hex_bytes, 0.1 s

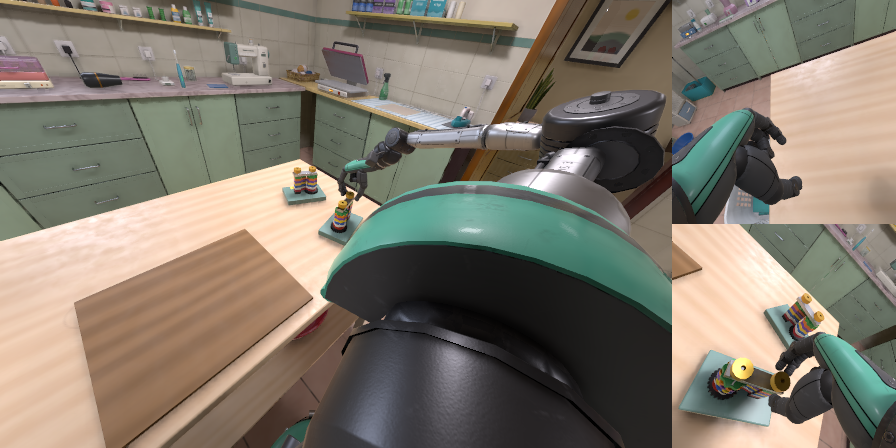R 93 370 605, 0 100 -1, -79 1 61, 32, tips 15 24 124, 24 71 126, 7 70 125, -10 41 59, -22 40 54. L -575 293 -112, 13 97 23, 87 0 -49, 31, tips 15 -15 124, 15 -79 125, 6 -44 74, -10 -40 66, -21 -39 60. Base. Head -61 36. Camera 1293, 8 63 77, 99 -12 0

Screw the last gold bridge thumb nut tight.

8008008007FE7F5575AEA8008008007FD7F3800800800800800800800800800800800800800800800800ACC800800800800800800800800800800800800800800800800800800800800
